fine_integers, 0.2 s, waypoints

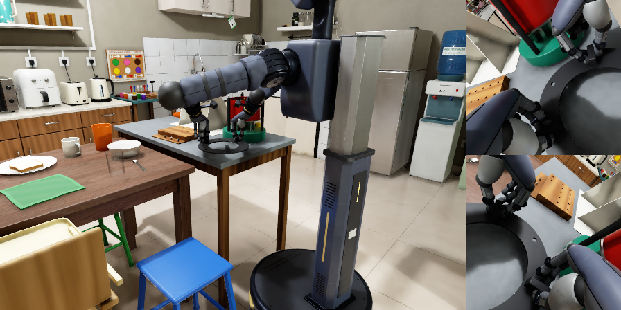R 411 96 862, -7 3 -100, 99 13 -7, 6, tips 15 34 125, 25 55 126, 6 55 124, -10 42 56, -22 41 52. L 474 248 862, -7 3 -100, -61 79 7, 7, tips 15 -36 124, 22 -57 126, 5 -58 125, -12 -51 122, -28 -54 109. Base. Camera -717 941 1248, 77 -55 -32, -58 -81 0
41058,9580,86178,-20239,-23006,373,621,1525,3365,12453,2538,5473,12575,627,5499,12443,-1028,4182,5626,-2152,4085,5161,47426,24774,86173,9954,-29167,-788,650,1544,-3555,12392,2241,-5659,12552,461,-5751,12468,-1227,-5147,12181,-2799,-5357,10919,0,0,0

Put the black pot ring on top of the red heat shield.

41040,9604,86288,-20196,-23024,393,0,1809,6311,11168,2059,4017,11980,541,4465,11892,-1051,4203,5580,-2150,4183,5063,47333,24794,86256,9934,-29152,-818,0,1826,-6199,11269,2006,-4088,11901,477,-5010,12120,-1227,-5140,12182,-2778,-5426,10917,15,0,1
